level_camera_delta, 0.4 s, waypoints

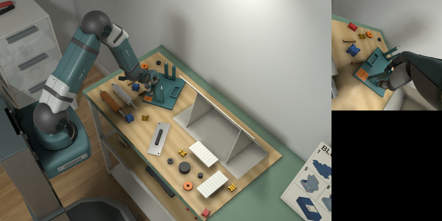R -89 1359 1206, 16 98 -8, 43 0 90, 18, tips 15 24 125, 16 70 125, 6 43 74. Base. Camera 1467, -2 78 62, 100 2 0

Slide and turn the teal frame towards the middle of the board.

R502477503500500500499t500500500i500500500m500500501 B500500500
